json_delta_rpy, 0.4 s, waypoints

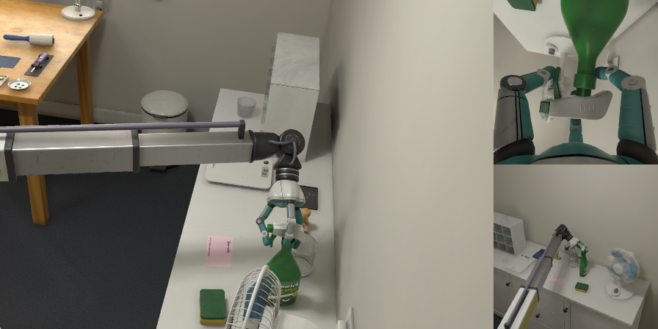R 782 -592 1044, -49 -60 -63, 58 -77 27, 54, tips 0 -42 146, 34 20 146, -20 11 146. Camera -68 -1303 2077, 56 58 -60, 77 -63 11

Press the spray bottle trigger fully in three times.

{"arm": {"position": {"x": -0.4, "y": 0.2, "z": 32.0}, "rotation": {"roll": -0.3, "pitch": 0.2, "yaw": 0.0}, "grip": 0.26, "thumb": {"thumb_x": 0.0, "thumb_y": 5.2, "thumb_z": -0.3}, "index": {"index_x": -8.5, "index_y": -5.8, "index_z": -1.8}, "middle": {"middle_x": 4.8, "middle_y": -2.2, "middle_z": -1.1}}}
